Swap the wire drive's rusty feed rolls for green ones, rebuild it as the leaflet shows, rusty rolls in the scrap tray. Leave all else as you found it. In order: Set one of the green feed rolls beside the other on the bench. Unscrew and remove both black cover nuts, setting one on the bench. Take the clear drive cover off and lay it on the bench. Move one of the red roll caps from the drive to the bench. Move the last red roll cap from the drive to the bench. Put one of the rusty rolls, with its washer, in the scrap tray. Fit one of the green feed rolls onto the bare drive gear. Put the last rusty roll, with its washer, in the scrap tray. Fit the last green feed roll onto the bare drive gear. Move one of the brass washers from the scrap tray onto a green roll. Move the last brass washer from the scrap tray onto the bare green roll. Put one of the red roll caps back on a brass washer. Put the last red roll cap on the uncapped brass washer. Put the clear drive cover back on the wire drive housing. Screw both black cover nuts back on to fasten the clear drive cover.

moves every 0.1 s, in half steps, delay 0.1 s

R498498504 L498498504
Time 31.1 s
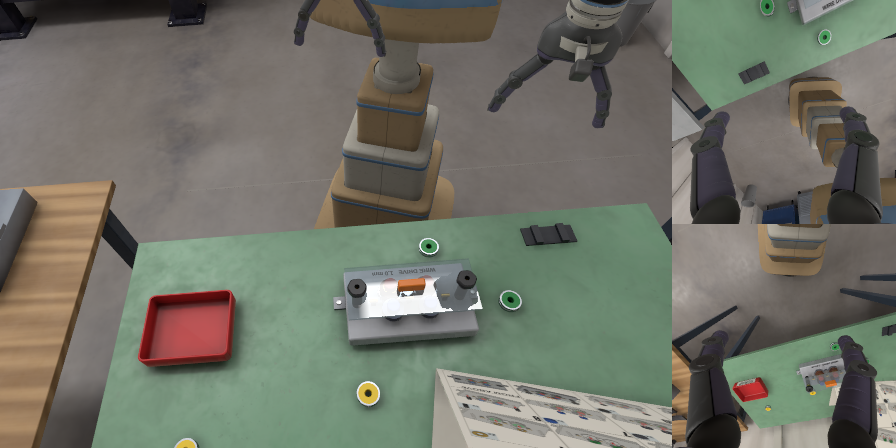C555 R499608419500600500596500471126t500426646i500574647e460536457 L575611375500600500404500529126t500575646i500426647e611539415

R498504504 L498504504
R498518504e502522496 L498518504e496520496
R498534502e500538496 L500534504e496538496
R498544504e500546496 L500544504e496548496
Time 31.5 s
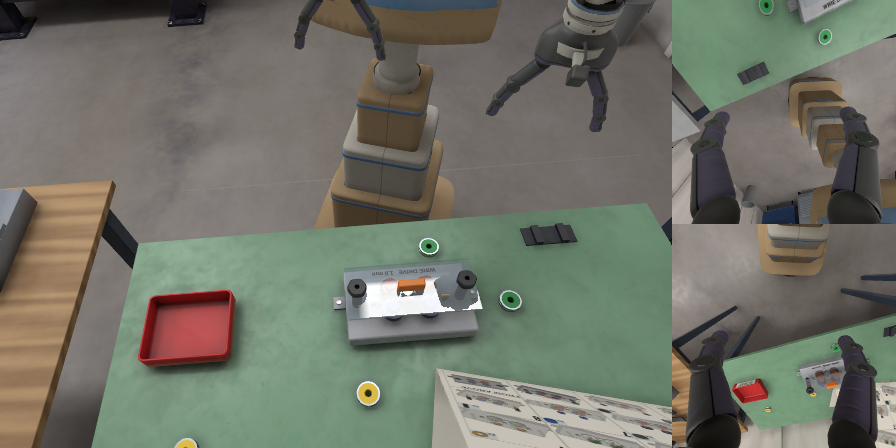C555 R499611419500600500596500471126t500426646i500574647e459538456 L575614375500600500404500529126t500575646i500426647e611540415

R498542504e500544498 L498540502e496546496
R500532504e502540500 L498530504e494540500
R500516504e504524500 L500514506e494524500
hold
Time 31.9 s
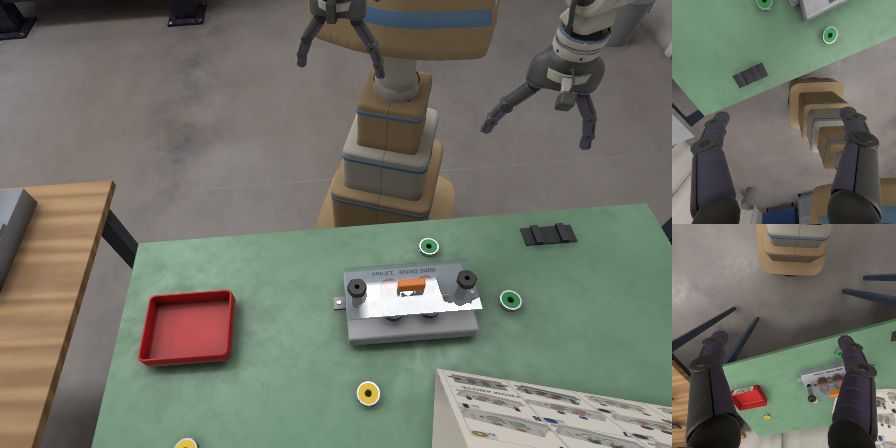C555 R499620419500600500596500471126t500426646i500574647e459547456 L575623375500600500404500529126t500575646i500426647e612549415

hold
hold
hold
L498498502
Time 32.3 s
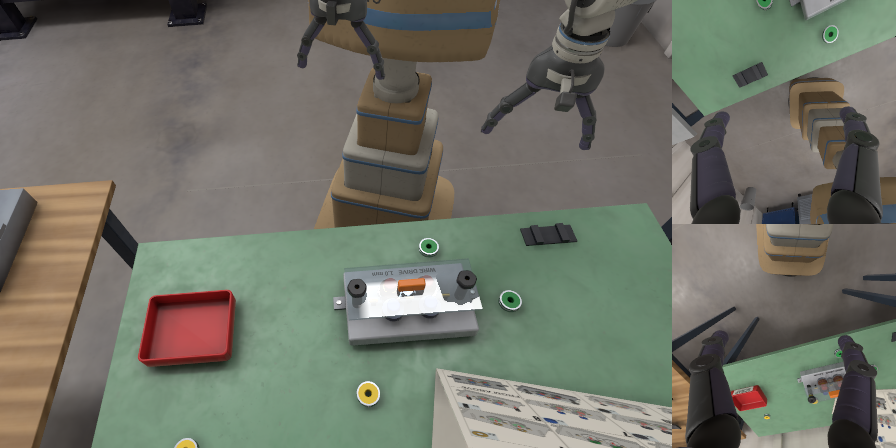C555 R499620419500600500596500471126t500426646i500574647e459548456 L575623375500600500404500529126t500575646i500426647e612550415

R498498504 B502501501
B506502503
B511503506
B517505509
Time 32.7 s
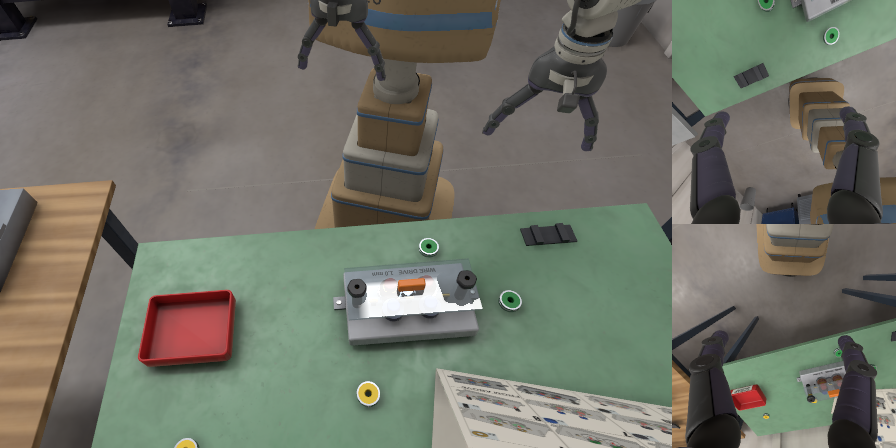C555 R499619417500600500596500472126t500426646i500574647e460548455 L576622373500600500404500528126t500575646i500426647e612550414

B523507512
B527508514
B532509517
B535510519
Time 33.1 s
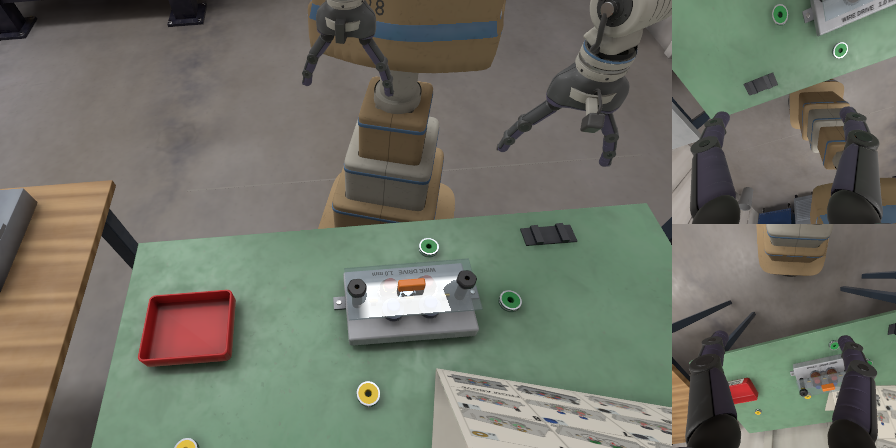C555 R502620405500600501597500476126t500426646i500574647e461548443 L581623364500600500403500525126t500575646i500426647e614550407

B539512521
B541512521
B542513522
B543513523
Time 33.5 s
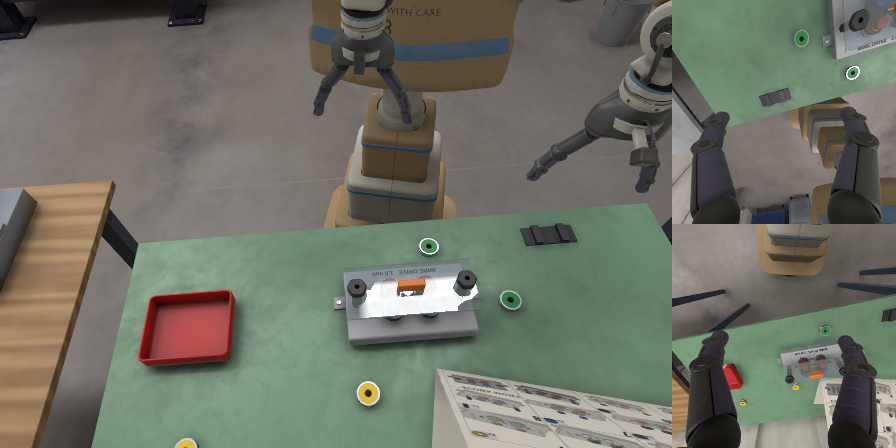C555 R508620385500600501598500482126t500426646i500574647e465548421 L589623349500600500402500518126t500575646i500426647e620550395

B544513524
B542513523
B541513522
B540512521
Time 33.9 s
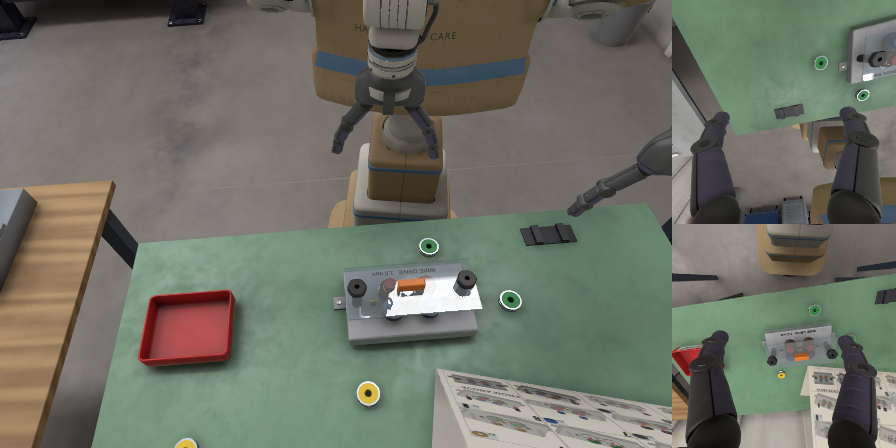C555 R517620365500600500599500489126t500426646i500574647e471548397 L600623334500600500401500511126t500575646i500426647e627550382

B536511519
B534510518
B529508515
B525507513
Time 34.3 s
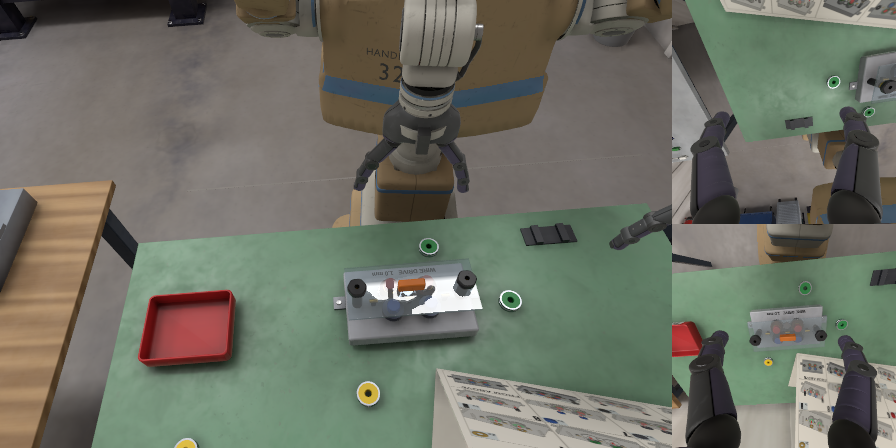C555 R524620348500600501600500494126t500426646i500574647e477548377 L609623322500600500400500506126t500575646i500426647e634550371

B519506510
B514504507
B508502504
hold
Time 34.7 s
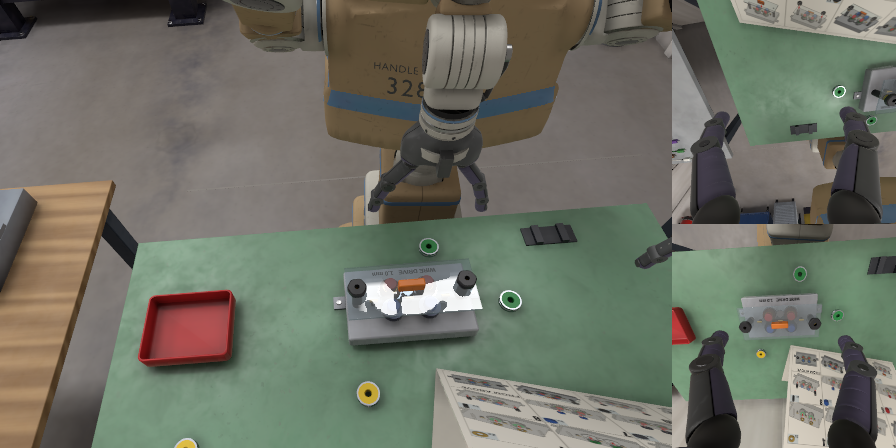C555 R528620340500600500600500497126t500426646i500574647e480548366 L614623316500600500400500503126t500575646i500426647e638550365

hold
hold
hold
hold
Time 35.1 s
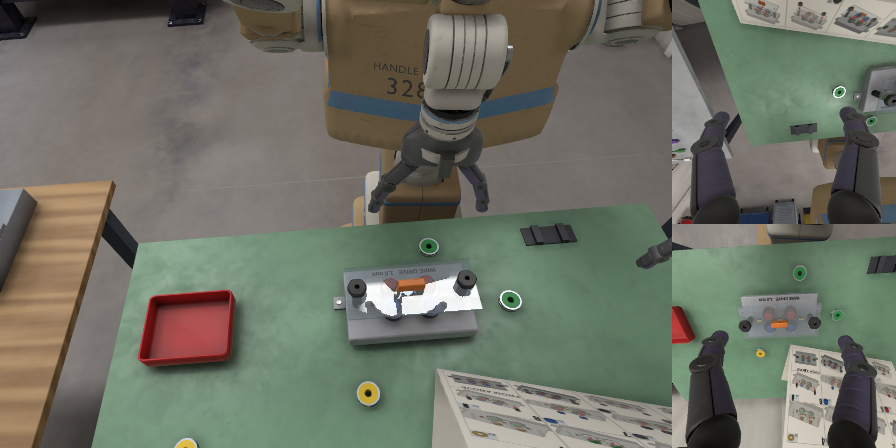C555 R528619340500600500600500497126t500426646i500574647e481548365 L614622316500600500400500503126t500575646i500426647e639550365

hold
hold
hold
E493504
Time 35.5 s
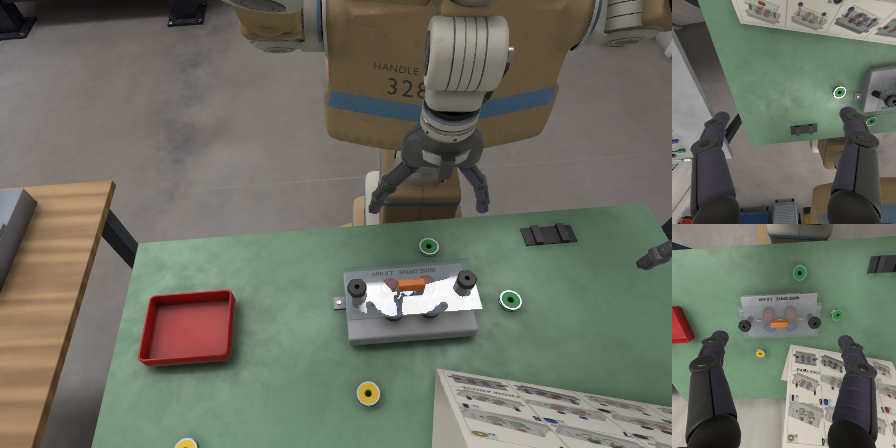C555 R528620339500600500600500497126t500426646i500574647e481548365 L614623316500600500400500503126t500575646i500426647e638550364

E480510
E472514
E477512
hold
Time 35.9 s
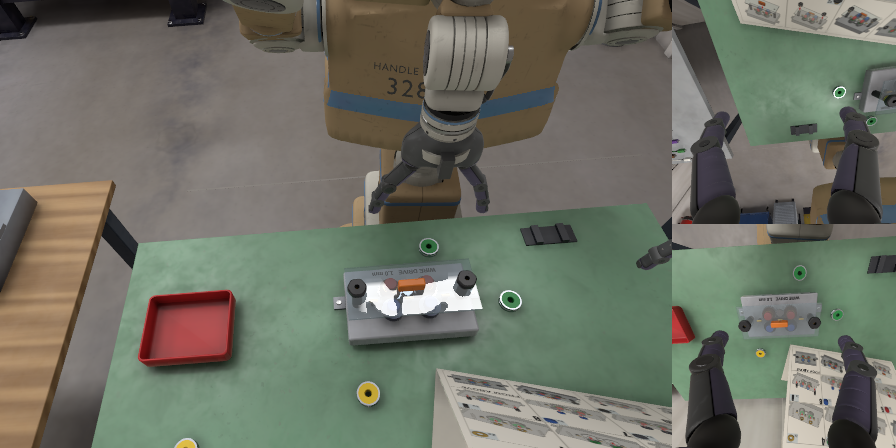C555 R528620339500600500600500497126t500426646i500574647e481548365 L614623316500600500400500503126t500575646i500426647e638550364

hold
hold
hold
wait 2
L485498508498504502500t500495500i500506500
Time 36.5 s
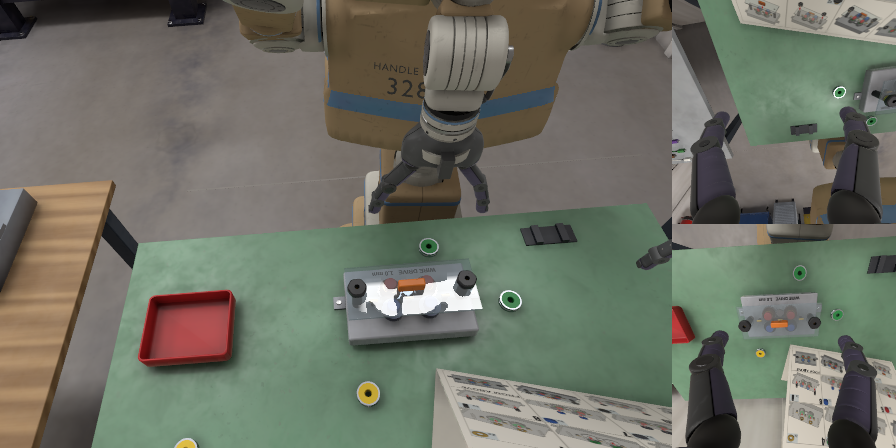C555 R528620339500600500600500497126t500426646i500574647e481548365 L614623316500600500400500503126t500575646i500426647e638550364

L470498512498508502500t500488500i500512500e491488507
L451496519495514503500t500488500i500512500e486478512
L433496527495518505500t500490500i500511500e488484510
L425500529493522507500t500493500i500511500e492494503
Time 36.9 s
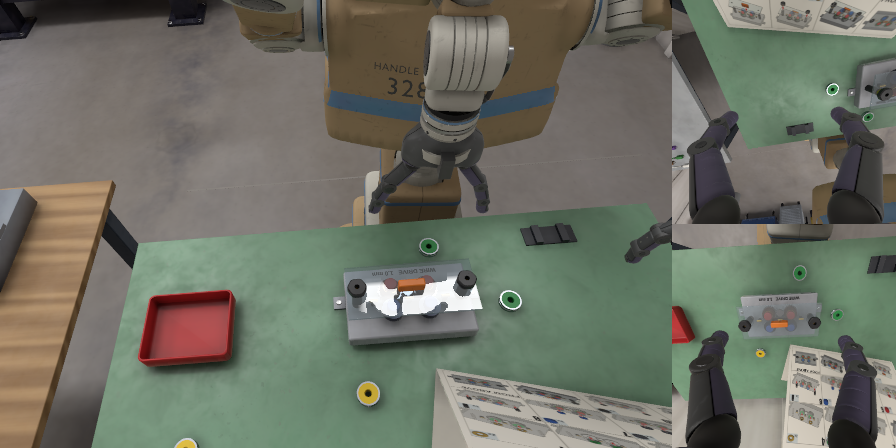C555 R528620339500600500600500497126t500426646i500574647e481548365 L606623319498600498401498511108t500563646i500438647e638548366

L425506527493522507500t500495500i500511500
L427516528493522507500t500495500i500511500
L429526528493522507500t500494500i500511500
L434538525493522505500t500493500i500511500
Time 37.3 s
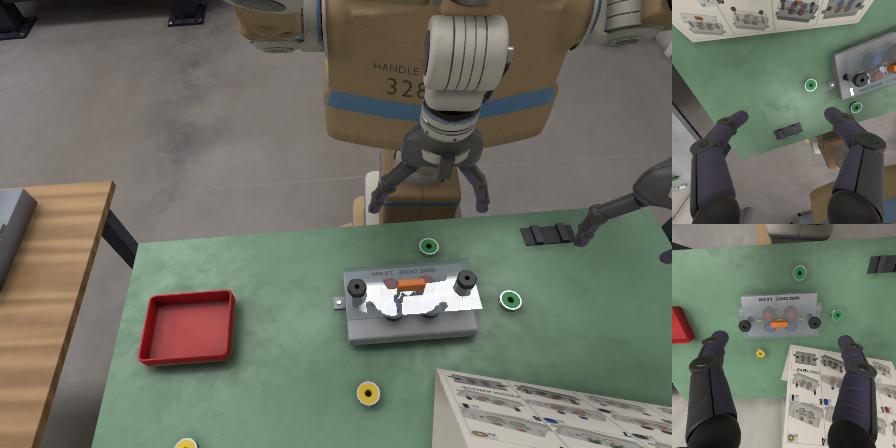C555 R528620339500600500600500497126t500426646i500574647e481548365 L590626324493600493404495527088t500555646i500451647e636547366

L442546522491522505500t500492500i500511500
L451556519491522507500t500492500i500512500
L457562518491522507500t500492500i500505500
L465568515491522505500t500492500i500505500
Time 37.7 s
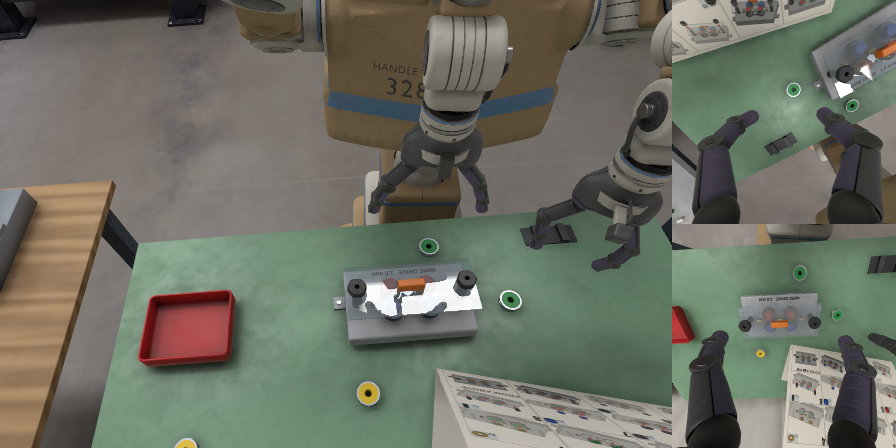C555 R528620339500600500600500497126t500426646i500574647e481548365 L579637328488599489410494543066t500546646i500464647e634552362

L474570512491522505500t500492500i500504500
L480572511491522505500t500497500i500502500
L482574510489522504500t500488498i500520495
L487576508489522504500t500495500i500502500
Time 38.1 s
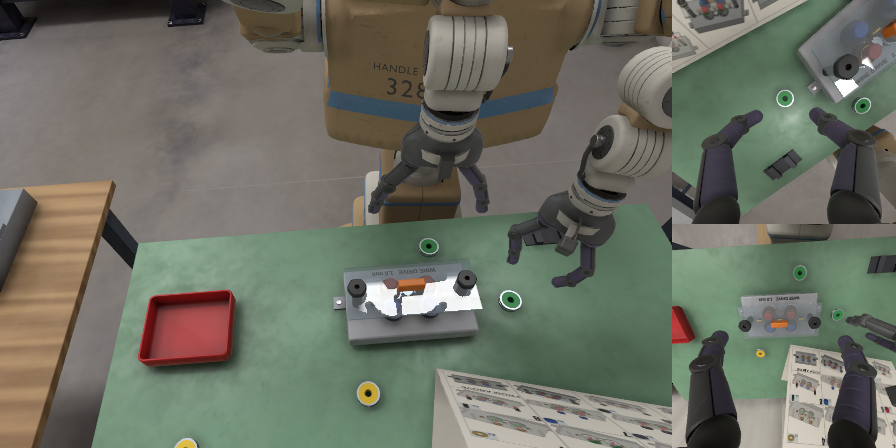C555 R528620339500600500600500497126t500426646i500574647e481548365 L573653330483597485418495557054t500538646i500467647e632560355

L491574507490522503500t500495500
L495570505490520503500i500492502
L497558504490516503500
L500542502492512503500
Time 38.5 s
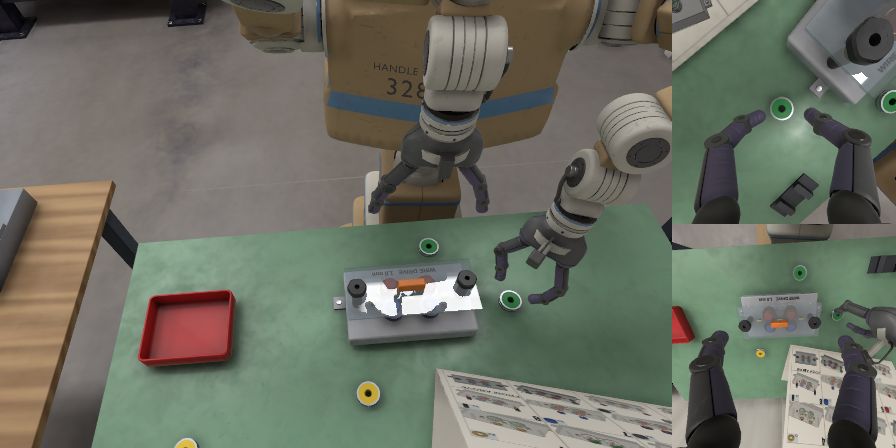C555 R528620339500600500600500497126t500426646i500574647e481548365 L571669331479596481428498569045t500532646i500470647e631571350

L500524502
L500510502498502500500
hold
hold
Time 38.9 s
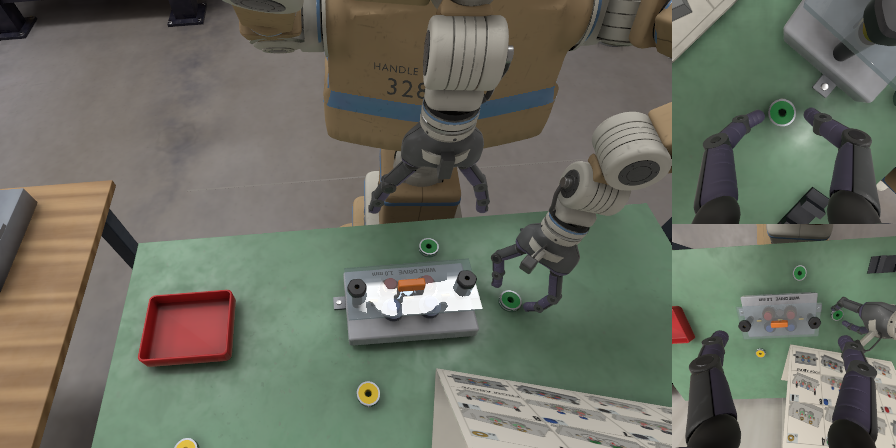C555 R528620339500600500600500497126t500426646i500574647e481548365 L571674331478595479431500572046t500532646i500469647e632576348

hold
hold
hold
L497494504
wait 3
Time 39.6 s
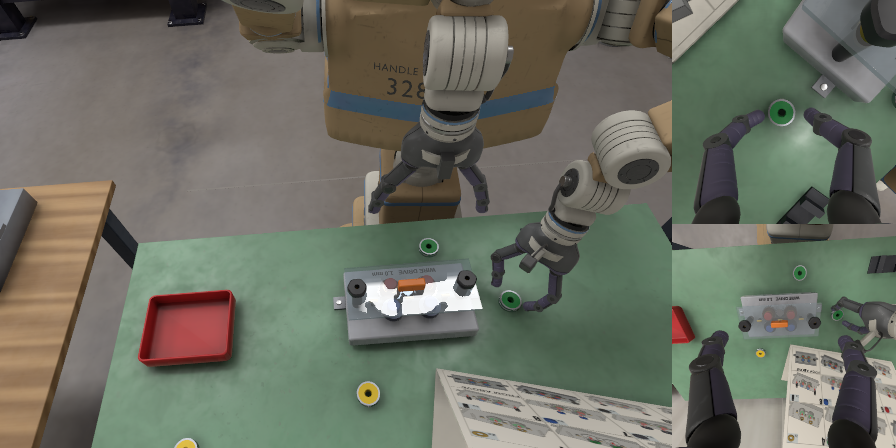C555 R528620339500600500600500497126t500426646i500574647e481548365 L571673331478595479431500572046t500532646i500469647e632576348

L500510502
L502520500
L500522500
L500514502t500495500i500505500
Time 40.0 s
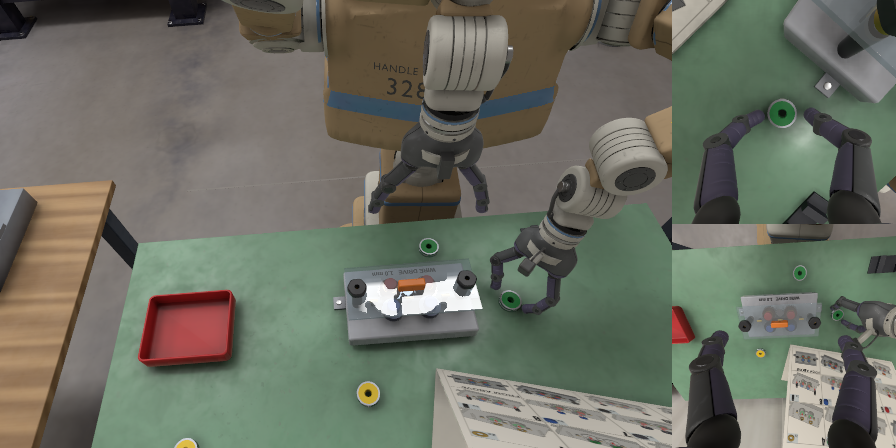C555 R528620339500600500600500497126t500426646i500574647e481548365 L572677331478595479431500572046t500532646i500469647e632578348

L499508504
Lt500495500i500505500
L497500504t500495500i500505500
Lt500495500i500505500
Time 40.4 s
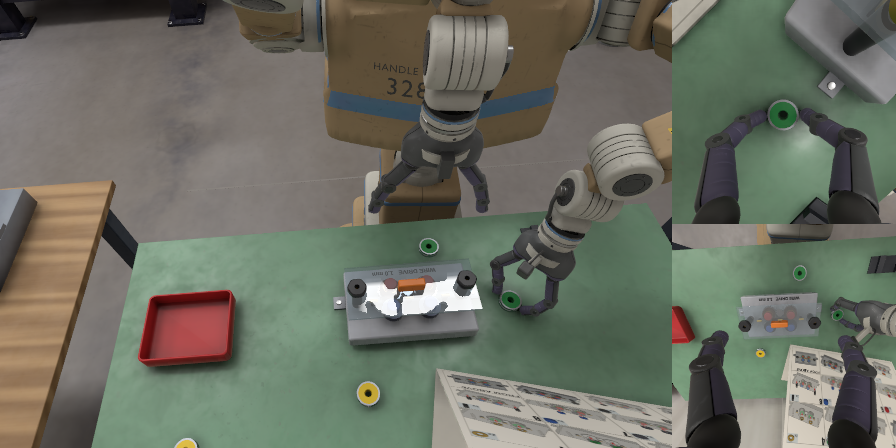C555 R528620340500600500600500497126t500426646i500574647e481548365 L572678330478595479431500572038t500527646i500472647e631580347

Lt500495500i500505500
Lt500499500i500501500
Lt500496498i500508498
Lt500492497i500514496
L499498504t500489496i500518494
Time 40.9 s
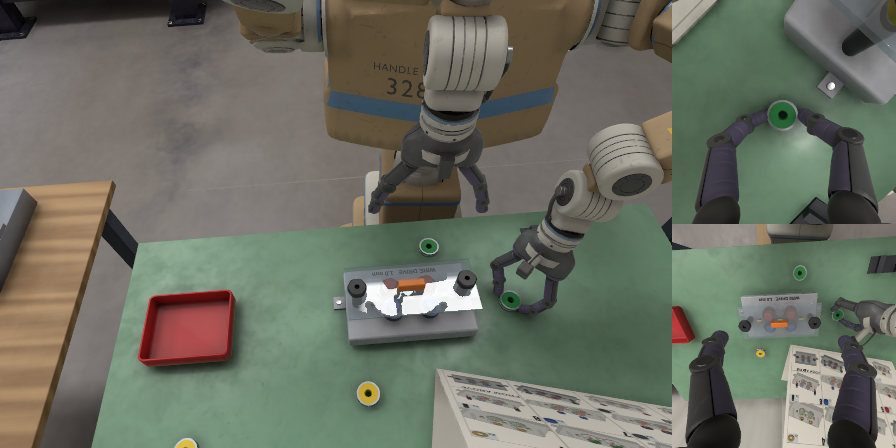C555 R528620339500600500600500497126t500426646i500574647e481548365 L571678330478595479431500572033t500523646i500474647e631580347

L499482504i500517495
L498466502t500491497i500514496
L498462502t500495499i500508498
L498466502
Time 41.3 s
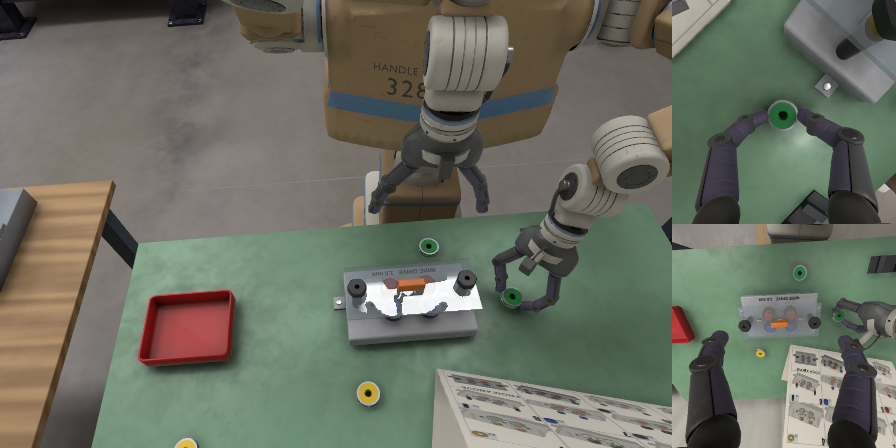C555 R528620339500600500600500497126t500426646i500574647e481548365 L571674331478595479431500572031t500523646i500475646e632578348

L500478502t500494499i500509498
Lt500492497i500511497
Lt500491497i500512497
Lt500490497i500514496
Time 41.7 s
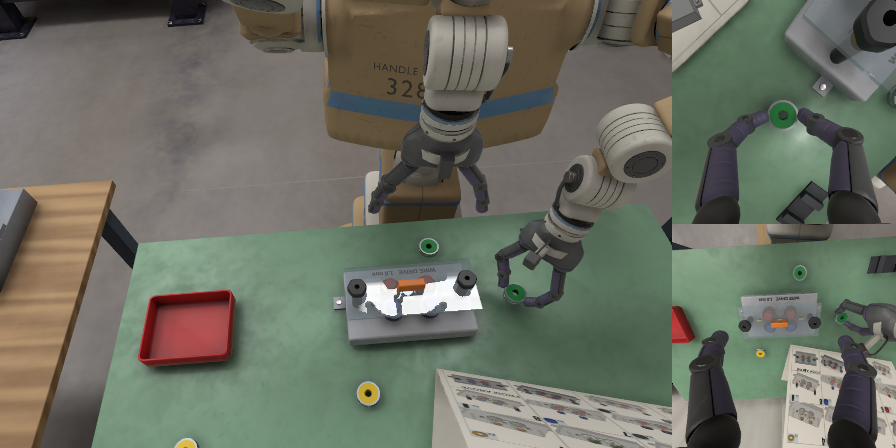C555 R528620339500600500600500497126t500426646i500574647e481548365 L572671330478595479431500572031t500523646i500475646e633575349

R496498501t500505500i500494500 L497494504t500489497i500516495
R486498498500506500500t500512500i500488500e494496501 L495482503500504500500
R473498494500514500500i500489500e483490506 L493466507500506500500i500517495
R453498487500524500500t500510499i500490499e466486509 L475446517500510500500
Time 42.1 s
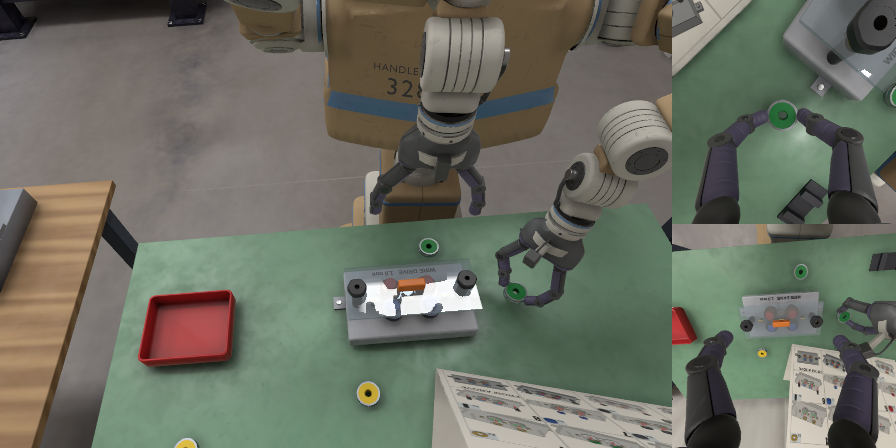C555 R527620339500600501600500494114t500434647i500565647e480548366 L571669331477595479432500573031t500522646i500475646e633574349

R436498483500532500500t500507500i500489500e456486512 L455432530500514500500
R426498479500538500500t500506500i500489500e454486511 L433440543500518500500
R425500477500540500500t500505500i500488500e458488514 L418456553500518500500
R429510475498538500500t500506500i500489500e460492510 L409476557500518500500
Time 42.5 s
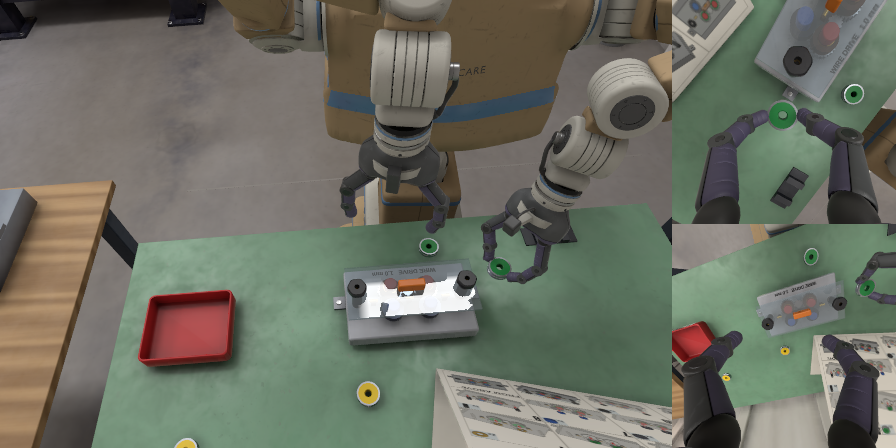C555 R514620334500600501595500470092t500443646i500552647e471544368 L560657338475595482441500580031t500522646i500475646e627565351

R434522478498538500500t500507500i500489500e462504500 L406488561500518500500
R444538482500538500500t500508500i500488500 L406500561500518500500
R455552487500538500500t500508500i500488500 L412512560500518500500
R469564491500538502500t500508500i500488500 L415530556500520502500e408522505
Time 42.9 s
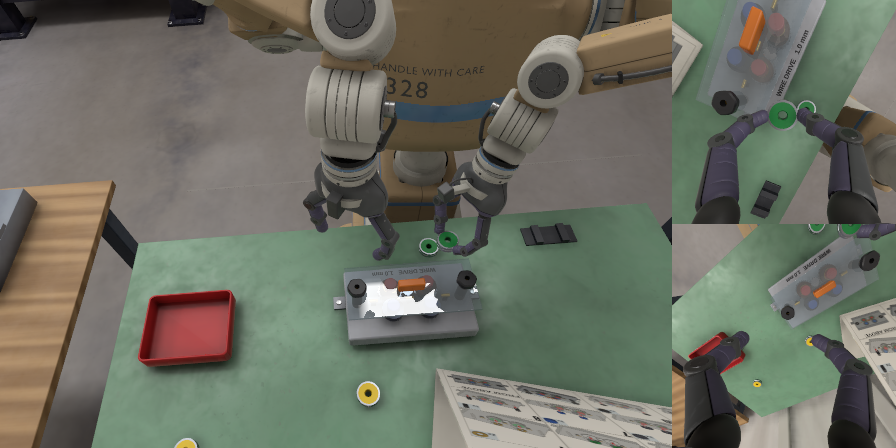C555 R500626329500600501583500444071t500452646i500539647e462545368 L540656350473595485452500588031t500523646i500475646e608562351

R481568495498538502500t500508500i500495500 L424548551500520502500
R488566498498536502500t500508500i500495500 L446566541500518502500
R494556499500530500500t500511500 L466572525500514502500
R502538502500522500500t500504499i500491498 L486560512500510502500
